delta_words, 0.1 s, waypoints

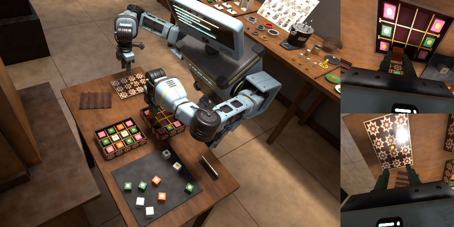R -147 820 1033, 0 100 0, 54 0 -84, 45. L 11 870 799, 0 100 2, 55 1 -84, 29. Base. Camera 968, 8 74 67, 99 -11 0

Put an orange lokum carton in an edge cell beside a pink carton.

R right 1 down 1 near 1 tipaway 0 L down 20 near 1 tipaway 0 close 3 B500500500
